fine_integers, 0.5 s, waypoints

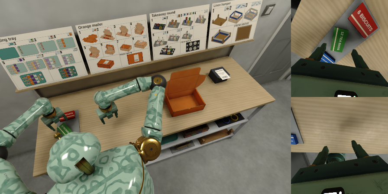R 429 -175 160, 1 0 -100, -1 -100 0, 75. L 604 105 106, 0 0 -100, 27 -96 0, 81. Base. Camera -101 -95 1007, 52 -33 -79, -55 -84 -1
42858,-17491,16041,-31396,210,-154,7453,60361,10486,10620,31103,4352,-37,8132,0,0,0

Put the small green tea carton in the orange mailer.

42845,-17482,16047,-31396,209,-157,7453,60252,10816,5966,31100,4353,-38,7832,8,2,0
